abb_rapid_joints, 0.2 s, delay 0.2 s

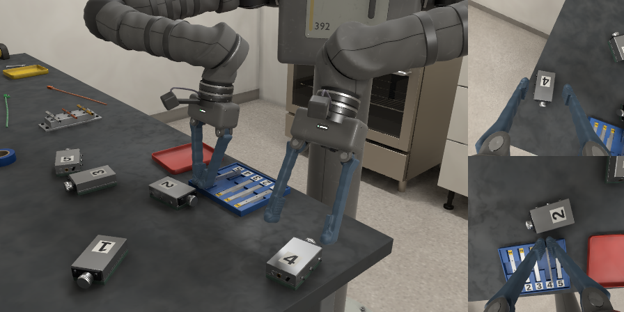R joints 77 49 -91 121 -148 108 69, 466 -218 30, 16 -12 -98, -51 -86 2, 2. L joints 93 20 -105 93 -133 70 43, 637 0 78, 45 -17 -88, -33 -94 1, 76. Camera 1195 77 437, -87 -28 -41, -30 95 -1
T_ROB_R: MoveAbsJ [77.3,48.6,-90.9,120.9,-148.3,108.5,69.3], vmax, fine, tool0;
T_ROB_R: g_MoveTo 2.3;
T_ROB_L: MoveAbsJ [92.7,20.2,-104.7,92.6,-133.2,70.4,43.1], vmax, fine, tool0;
T_ROB_L: g_MoveTo 76.3;

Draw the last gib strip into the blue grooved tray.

T_ROB_R: g_MoveTo 22.0;
